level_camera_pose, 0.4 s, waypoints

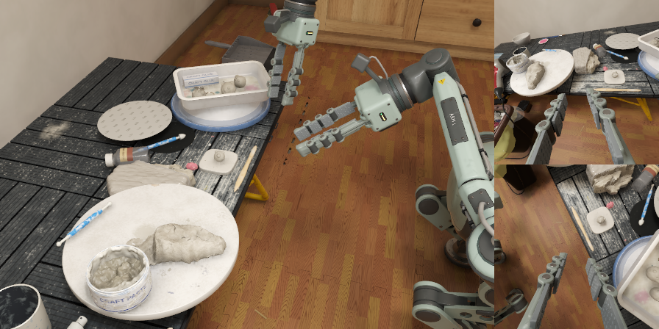R 69 511 883, -18 96 -23, -59 8 81, 37. L 105 498 694, -84 54 0, 1 1 100, 37. Camera 972, 0 63 78, 100 1 0
R517628471482596477441508581037 L526625424416554500501501600037

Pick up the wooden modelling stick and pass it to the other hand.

R505637462480593469422504562037 L532622418412547495494500600037
